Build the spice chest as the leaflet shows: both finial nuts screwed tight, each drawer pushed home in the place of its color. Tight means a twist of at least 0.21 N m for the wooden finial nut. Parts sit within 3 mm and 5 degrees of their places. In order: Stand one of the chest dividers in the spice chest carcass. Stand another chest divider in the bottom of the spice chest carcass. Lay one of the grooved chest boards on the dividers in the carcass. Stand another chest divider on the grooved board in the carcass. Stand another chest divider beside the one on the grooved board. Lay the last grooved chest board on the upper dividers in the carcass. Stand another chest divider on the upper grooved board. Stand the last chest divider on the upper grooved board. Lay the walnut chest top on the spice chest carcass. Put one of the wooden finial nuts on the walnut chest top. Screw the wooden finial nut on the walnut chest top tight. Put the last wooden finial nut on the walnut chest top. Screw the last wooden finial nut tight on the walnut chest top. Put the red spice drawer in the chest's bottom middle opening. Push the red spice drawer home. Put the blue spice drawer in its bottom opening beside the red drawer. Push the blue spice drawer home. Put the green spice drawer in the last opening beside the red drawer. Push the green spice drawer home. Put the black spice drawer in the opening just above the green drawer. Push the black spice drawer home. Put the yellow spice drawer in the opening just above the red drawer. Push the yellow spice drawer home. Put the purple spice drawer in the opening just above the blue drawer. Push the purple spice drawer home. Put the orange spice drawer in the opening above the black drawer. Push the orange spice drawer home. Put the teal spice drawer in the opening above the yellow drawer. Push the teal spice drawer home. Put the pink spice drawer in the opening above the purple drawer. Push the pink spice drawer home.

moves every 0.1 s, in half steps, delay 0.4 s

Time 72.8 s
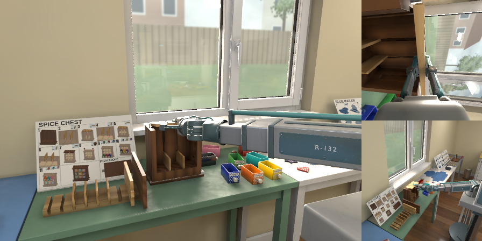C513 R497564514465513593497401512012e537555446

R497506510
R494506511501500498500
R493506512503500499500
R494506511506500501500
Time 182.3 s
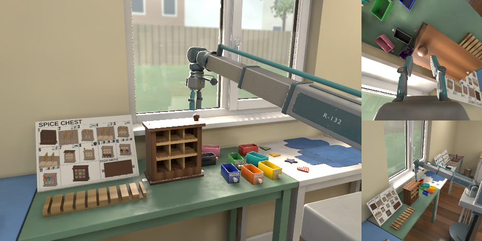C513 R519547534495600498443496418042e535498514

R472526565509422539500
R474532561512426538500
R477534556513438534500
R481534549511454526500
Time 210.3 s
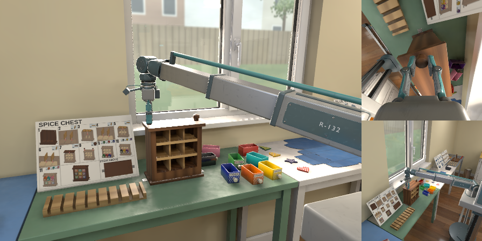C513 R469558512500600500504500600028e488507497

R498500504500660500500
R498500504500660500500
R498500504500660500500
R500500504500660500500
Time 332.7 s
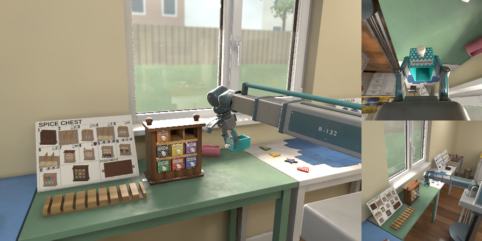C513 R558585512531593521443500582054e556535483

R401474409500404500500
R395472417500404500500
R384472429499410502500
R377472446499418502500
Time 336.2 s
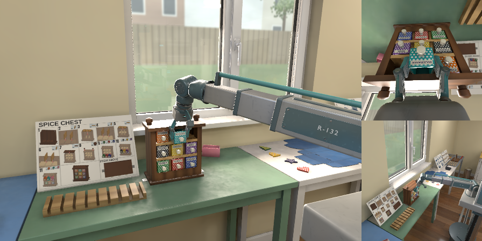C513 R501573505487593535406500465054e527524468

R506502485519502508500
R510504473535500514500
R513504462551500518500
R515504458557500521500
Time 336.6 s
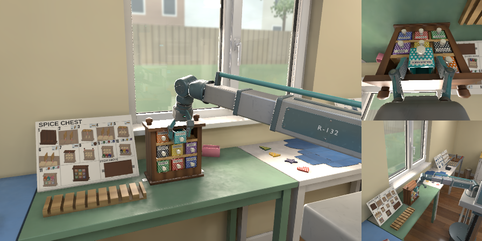C513 R501573505487593535406500465067e527524468

R514502460553500519500
R511504467542498515500
R507506479
R504508488512500504462
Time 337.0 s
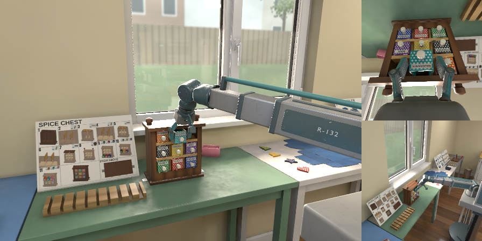C513 R502574502482585549406500466067e532529458

hold
hold
hold
hold
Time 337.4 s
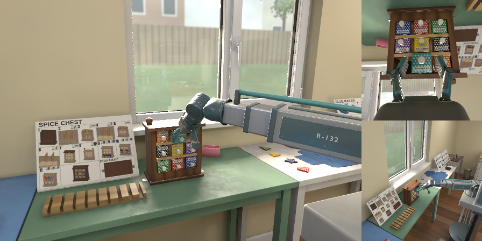C513 R504575496475568569406500465067e539538442

hold
hold
hold
R498500508
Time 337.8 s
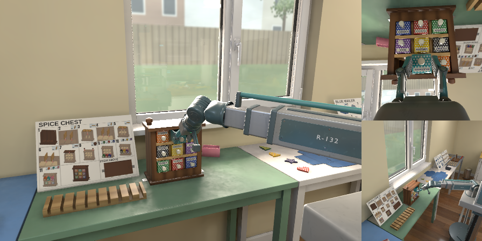C513 R505575495474567570406500466040e540539441

R491500520
R487500534
R484500543
R484500543
R485500542
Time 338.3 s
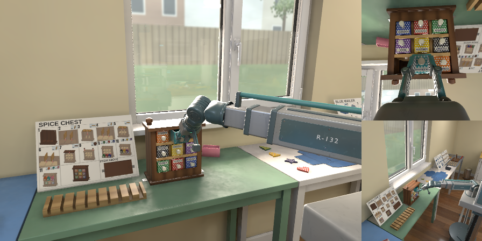C513 R505575496475567570406500466029e540539441

R488500535
R489500528
R494500520
R496500512
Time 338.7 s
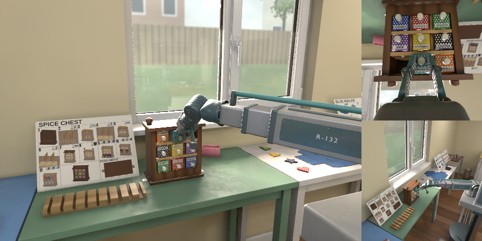C513 R502575502475567570406500466029e537539447

hold
hold
R505490487
R515482463
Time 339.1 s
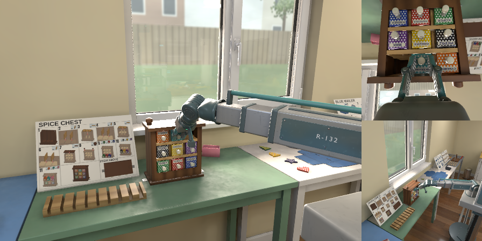C513 R501575506475567570406500466029e535539451

R532476444499500502500
R550478436497502505500
R575488456491510513500
R600502483483518523506
R618516513471528537500
R624526539463538548515
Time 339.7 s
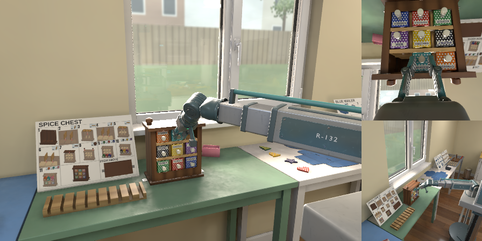C513 R503573502474567570406500466029e537537447

R621532562456546554500
R613536581450550555513
R602536595450552552500
R591538605448554552512
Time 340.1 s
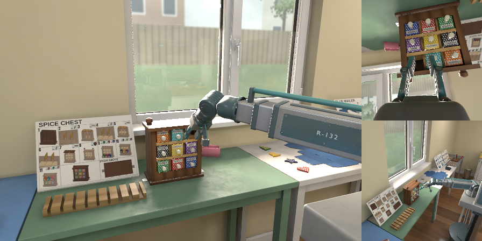C513 R517572497473570566404487474035e552535443

R580538613447556549500
R573538618446556546512
R563536624444558541500
R556538629444558538506
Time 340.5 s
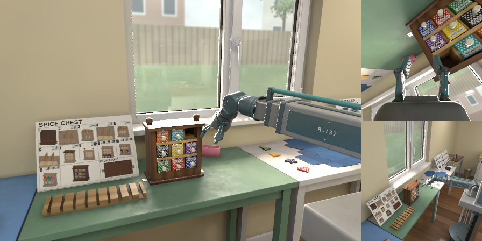C513 R536578509466576555411456506053e570537458

R548538632443560535500
R542540633441560534500
R535540634440560532500
R530544636439560526500
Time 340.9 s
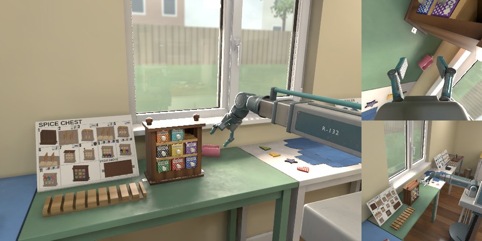C513 R548584527460581543433442547070e582539481

R523548637438560524500
R518550636440560520500
R512556631444556516500
R505562623452548513500
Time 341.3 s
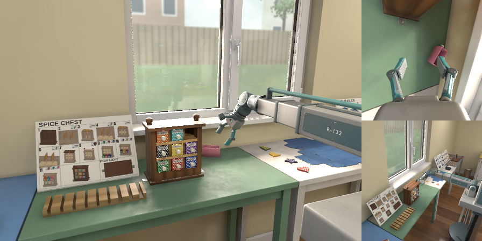C513 R555590549455585529466454582073e589543509

R495562599467532507500
R488558570479520505500
R487542541
R491524520
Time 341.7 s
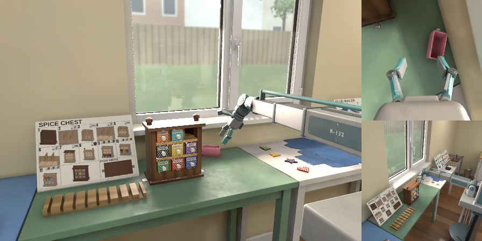C513 R558599571452587515501484599073e592549538

hold
R498504504
hold
hold
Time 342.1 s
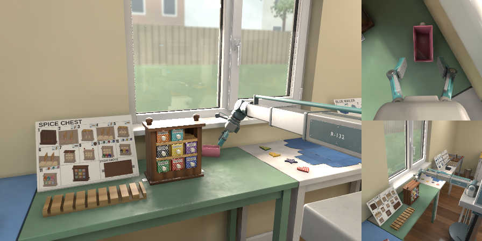C513 R557608585451587508517500599073e591557555

hold
R488522501
R478542502
R467560503
R466560505
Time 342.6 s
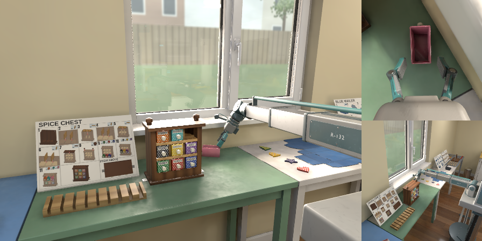C513 R557609586451587509517500599073e591558557

R475544505
hold
hold
R498500499500500500460
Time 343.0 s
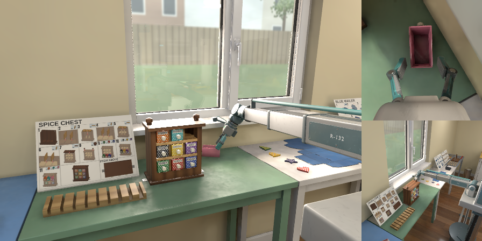C513 R554615586451587508517500599073e588563557

R500500500500500500460
R500500500500500500460
R500500500500500500460
R500500500500500500460
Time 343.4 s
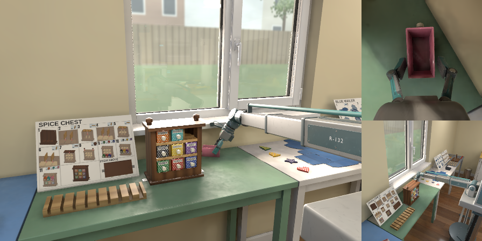C513 R551620587451587508517500599073e585568558

R500500500500500500490
R500500500500500500490
R500500500500500500490
hold
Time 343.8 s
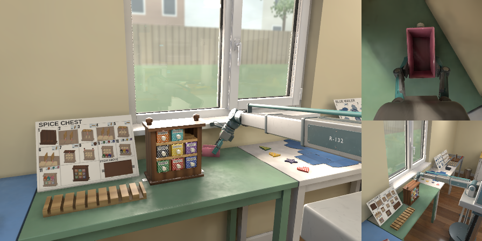C513 R551620587451587508517500599054e585568558

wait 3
R501480498
R503464495500496500500
R506454485500482500500
R510460473500464500500
R513478466500442500500
